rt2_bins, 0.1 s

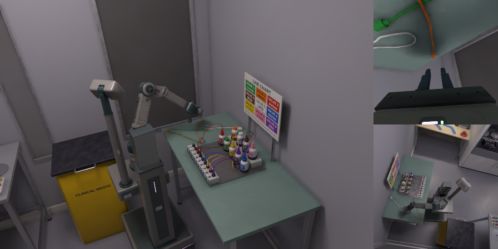R 265 -574 91, 50 -54 -68, 75 66 3, 25. Base. Camera -1606 339 1295, 78 -33 -53, -44 -89 -9

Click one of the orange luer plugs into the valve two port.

0 129 127 122 128 130 128 197 128 128 128
